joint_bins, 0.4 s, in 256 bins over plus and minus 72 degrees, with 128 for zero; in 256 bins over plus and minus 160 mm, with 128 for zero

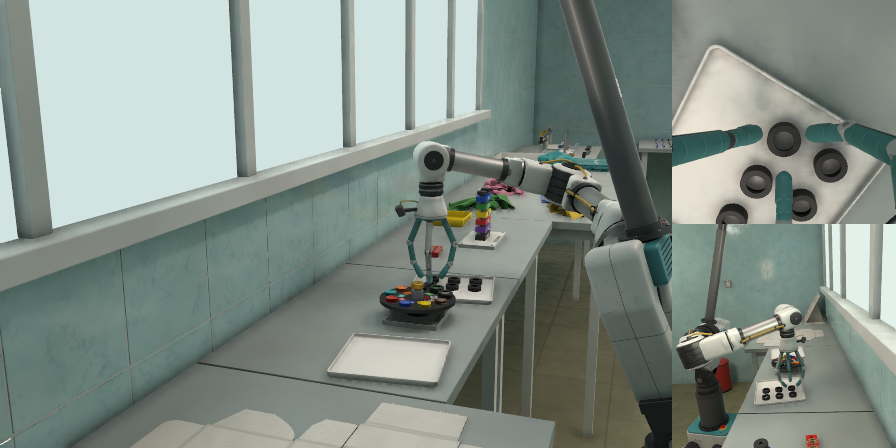R joints 124 58 -91 91 -82 102 -75, 612 -297 856, 0 0 -100, 31 -95 0, 43, tips 0 -28 199, 24 14 200, -24 14 200. Torso joints 128. Base. Camera -80 1295 1361, 51 -84 -21, -86 -51 -2

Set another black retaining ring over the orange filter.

127 128 125 129 128 125 128 62 128 128 128 128 128 128 128 128 128 128 128 128 128
